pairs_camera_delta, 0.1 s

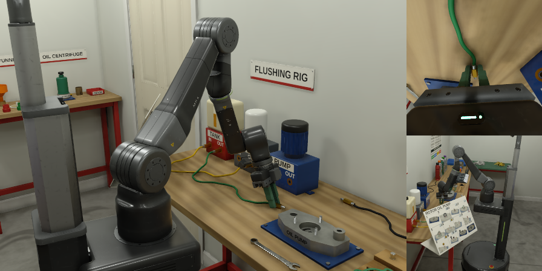R 234 222 1383, 29 95 8, 61 -25 75, 16. Base. Camera 651, -3 -95 -30

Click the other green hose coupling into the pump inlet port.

position x=-1 y=+1 z=-1 rotation rx=-0.1 ry=+0.0 rz=+0.0 grip=-16 | base forward=+0 left=+0 turn_left=+0.0
